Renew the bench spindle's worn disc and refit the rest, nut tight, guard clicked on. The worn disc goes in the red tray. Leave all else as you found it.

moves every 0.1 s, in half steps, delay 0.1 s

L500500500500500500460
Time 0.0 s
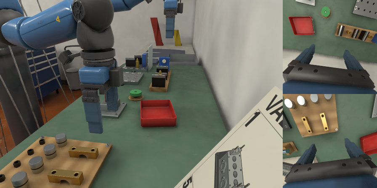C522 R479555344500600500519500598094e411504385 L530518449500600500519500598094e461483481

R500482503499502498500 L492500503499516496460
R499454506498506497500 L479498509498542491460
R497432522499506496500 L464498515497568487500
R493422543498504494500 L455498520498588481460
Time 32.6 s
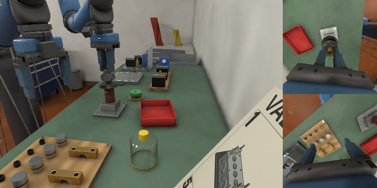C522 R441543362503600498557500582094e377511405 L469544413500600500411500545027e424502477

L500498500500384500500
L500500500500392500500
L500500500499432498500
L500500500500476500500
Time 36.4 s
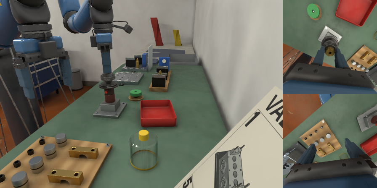C522 R441543362503600498557500582094e377511405 L469544413500600500517500401036e424502477

hold
L500498500500498500481
hold
L500500500500500500500
hold
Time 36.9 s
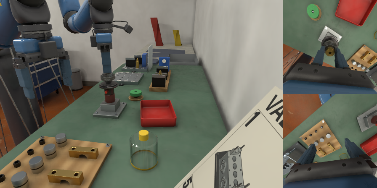C522 R441543362503600498557500582094e377511405 L469544414500600500517500401036e424502477

hold
hold
L498500501500492500500
L500498500500450500500
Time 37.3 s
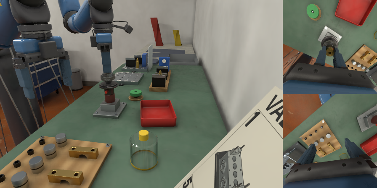C522 R441543362503600498557500582094e377511405 L469544413500600500517500401027e424502477

L500498500500406500500
L500498500500388500500
L500498500500384500500
L500498500500384500500
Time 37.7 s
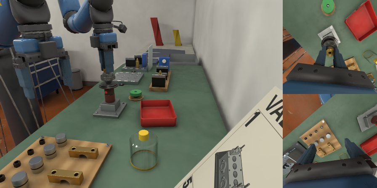C522 R441543362503600498557500582094e377511405 L469544413500600500569500428027e424502477

L500498500500384500500
L500498500500384500500
L500498500500384500500
L500498500500384500500
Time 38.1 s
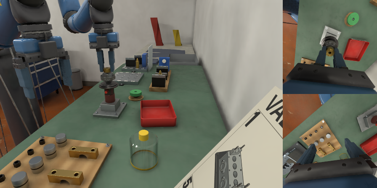C522 R441543362503600498557500582094e377511405 L469544413500600500600500509027e424502477

L500498500499384498500
L500498500499382498500
L500498500500382500500
L500498500500384500500
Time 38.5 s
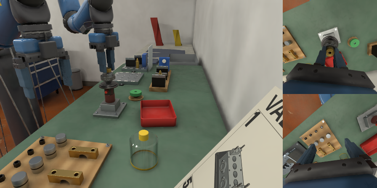C522 R441543362503600498557500582094e377511405 L469544413500600500555500583027e424502477

L500498500499384498500
L500498500500384500500
L500498500500384500500
L500498500499384498500
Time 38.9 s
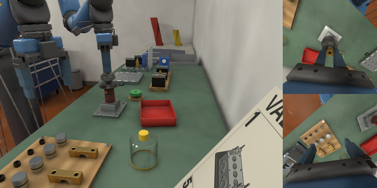C522 R441543362503600498557500582094e377511405 L469544413500600500470500595027e424502477

L500498500499384498500
L500498500500382500500
L500496500500382500500
L500494500499384498500
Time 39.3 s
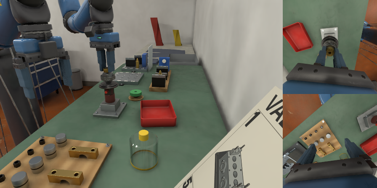C522 R441543362503600498557500582094e377511405 L469544413500600500406500535027e424502477

L500492500499392498500
L498496501500434500500
L498500501500478500500
hold
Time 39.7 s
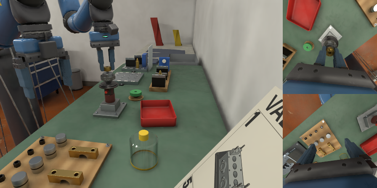C522 R441543362503600498557500582094e377511405 L469543413500600500407500464027e424502477

hold
R508486514498494497462 L500492500500498500500
R519474531495486494500 L501486504
R528476549497478492500 L500484523500496500500
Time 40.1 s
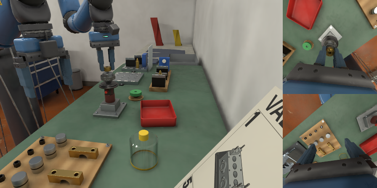C522 R442541363504600497555500584094e377511406 L469542413500600500408500462027e424502477

R535484564498472494500 L498484547500492500500
R538490572499468496500 L498486572498488497500
R539494576500468497500 L497494594495486496500
R540496578499468498500 L497502601496484498500
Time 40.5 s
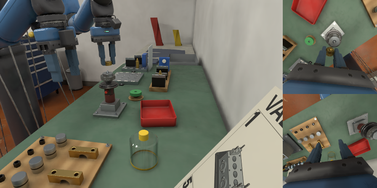C522 R449538376509600496537500593056e376511405 L469539423501600499410501456027e421505484

R543498578499468498500 L496512599499482498500
R544500580502468499500 L496534592504482502500
R544502582503468500500 L496558579508482507500
R545504581501468502500 L497578555506486505500
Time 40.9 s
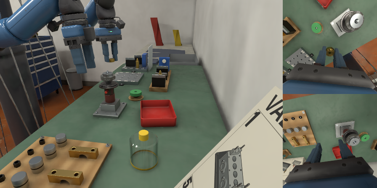C522 R459537393511599498513501599056e380511403 L468543445502600497417500445027e412510499

R544506580501472502500 L500592533503492500500
R536508566503478500500 L499598516
R525514549503484500500 L499596506
R514522525 L500580500
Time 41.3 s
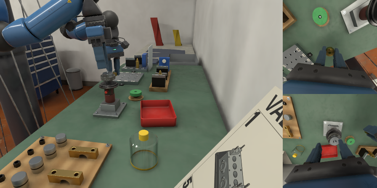C522 R468538410510600500492501600056e388511404 L468562453500600500421500439027e407511504

R505530506 L499560498
R499532498 L499532498
R499530498
R500518500
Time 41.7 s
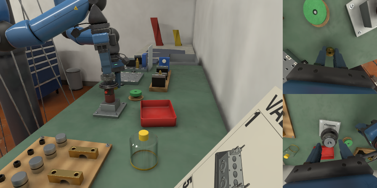C522 R469545413509600501489500599056e388511404 L468576454500600500421500439027e406511505

hold
hold
hold
R500500500500500500470
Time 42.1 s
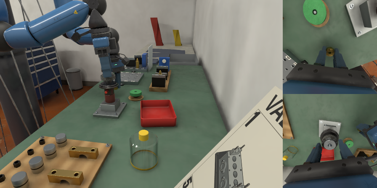C522 R469547413510600501489500599056e388511404 L468576454500600500421500439027e406511505

hold
hold
hold
hold
hold
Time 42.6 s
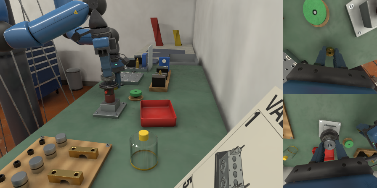C522 R469547413509600501489500599036e388511404 L468576454500600500421500439027e406511505

R500496500 L500502500
R497488500 L500518500
R497478500499498498500 L500532500
R500472500 L500534500
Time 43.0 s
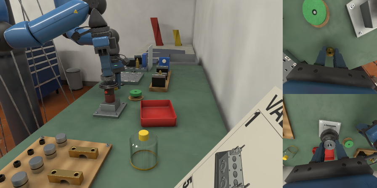C522 R469546413510600501489500599036e388511404 L468578453500600500421500439027e407511504

R499468498500500500500 L500528500
R492464483502506499500 L500516500
R483460465500512497500
R470466442501520494500
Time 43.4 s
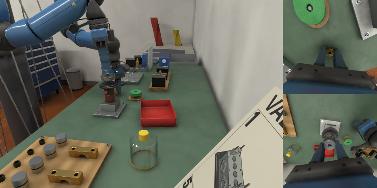C522 R469539412511599501490500599036e389511404 L468584454500600500421500439027e407511504

R461476424499526493500
R455484416498528494500
R455490416498530497500
R456496418499532498500 L500500500
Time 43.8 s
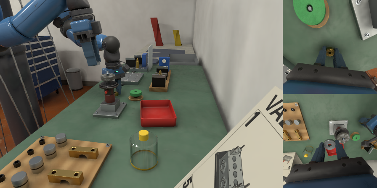C522 R461533397516599499508500600036e381511403 L468584453500600500421500439027e407511504

R459498421497534500500
R458498423498534501500
R460500425498532501500
R461500427498532501500
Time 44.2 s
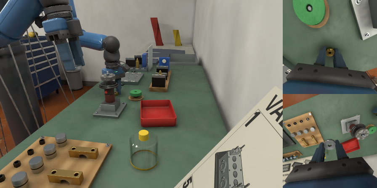C522 R451532379516599495532499595036e375511405 L468584453500600500421500439027e407511504

R463500430498532501500
R467500442498526501500
R477500457498518501500
R487500477500510500500
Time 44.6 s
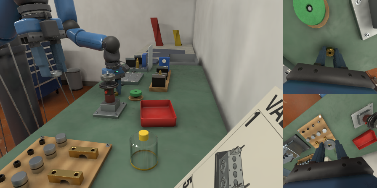C522 R443532364514599492553500585036e375511407 L468584453500600500421500439027e407511504

R497500492500504500500
hold
hold
L500500500500500500540
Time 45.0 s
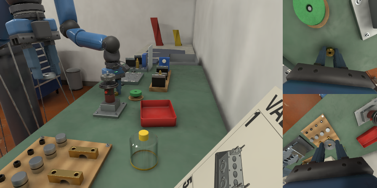C522 R442533361513599491557500582036e375511407 L468584453500600500421500439027e407511504

L500500500500500500540
L500500500500500500540
L500500500500500500540
L500500500500500500535
hold
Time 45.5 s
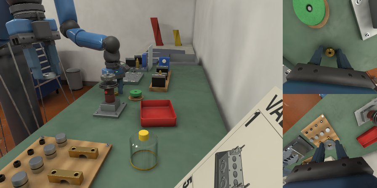C522 R442533361513599491557500582036e375511407 L468584453500600500421500439054e407511504

hold
hold
hold
hold
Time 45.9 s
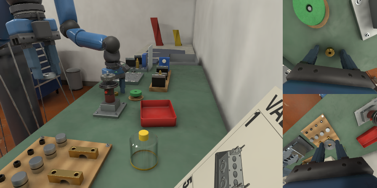C522 R442533361513599491557500582036e375511407 L468584453500600500421500439075e407511504

L500496500
L500480500
L498458501500504500500
L498434501500524500500
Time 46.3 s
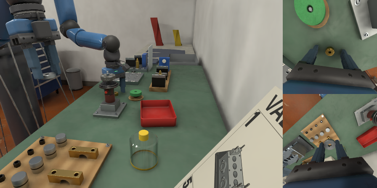C522 R442533361513599491557500582036e375511407 L468582453500600500421500439075e407511504

L500416500499546498500
L502406499498560497500
L500402497499568496500
L500402487499580496500
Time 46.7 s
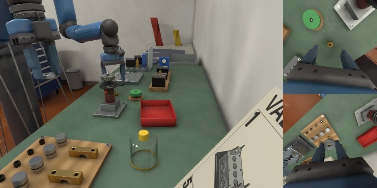C522 R442533361513599491557500582036e375511407 L468565453502600498406501466075e406511505

L502408476501594494500
L501426466501602492500
L502444458501606492500
L502462450503608490500
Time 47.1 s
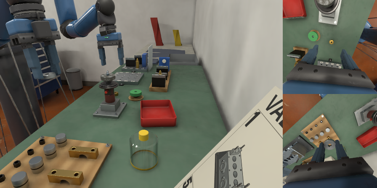C522 R442533361513599491557500582036e375511407 L468545449506600495406507534075e408511502

L501474443503608490500
L503486439503608490500
L504492436503608488500
L501496436505608486500
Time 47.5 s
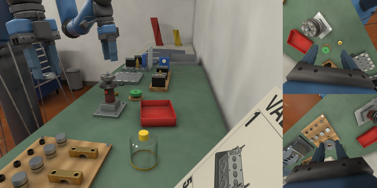C522 R442533361513599491557500582036e375511407 L469539436508599492462511592075e413509496

L501500436505608486500
L502502435503606485500
L502504435503602485500
L501508446503586485500
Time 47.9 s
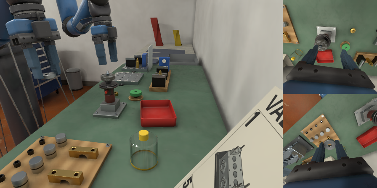C522 R442533361513599491557500582036e375511407 L469539422510599487544507590075e417507489

L501514462503564488500
L500526480501534494500
L501536494499510498500
L501540502
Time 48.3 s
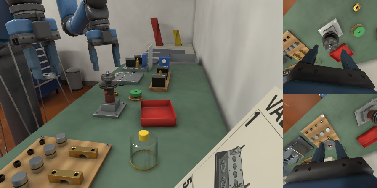C522 R442533361513599491557500582036e375511407 L469543413511598484581500558075e418506485

L500538503
L498524501
L500506500500500500500
hold
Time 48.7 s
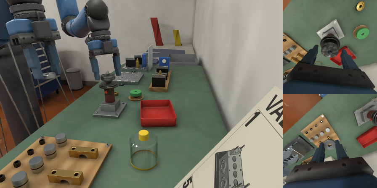C522 R442533361513599491557500582036e375511407 L469550413511598484581500558075e417507486

hold
L500498500500500500468
hold
L498500501
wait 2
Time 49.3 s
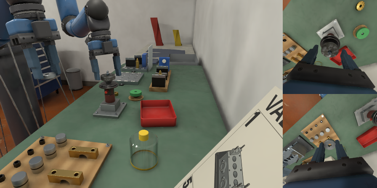C522 R442533361513599491557500582036e375511407 L469550413511598484582500558075e417507486

hold
hold
hold
L500496500
L500480500
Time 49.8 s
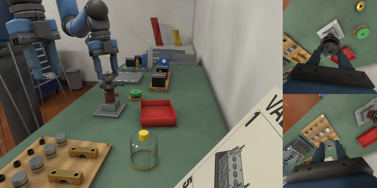C522 R442533361513599491557500582036e375511407 L469550413511598484582500558052e417507486

L500464500
L500458500
L502458499
L522466493500496500500
